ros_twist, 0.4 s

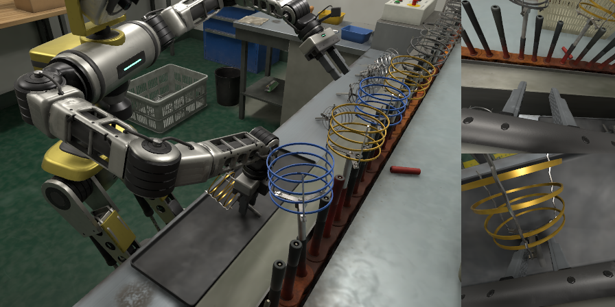R 435 -42 26, -13 4 -99, 25 97 0, 32. L 588 271 297, 73 -27 -63, -37 -93 -3, 40. Base. Camera 616 -706 682, -27 77 -58, 94 34 2

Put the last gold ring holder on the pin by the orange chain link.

right_twist: {linear: {x: 0.000, y: 0.000, z: -0.007}, angular: {x: -0.01, y: 0.00, z: 0.00}}
right_gripper: {position: 0.032}
left_twist: {linear: {x: 0.000, y: 0.000, z: 0.000}, angular: {x: 0.00, y: 0.00, z: 0.00}}
left_gripper: {position: 0.040}
cmd_vel: {linear: {x: 0.000, y: 0.000}, angular: {z: 0.000}}
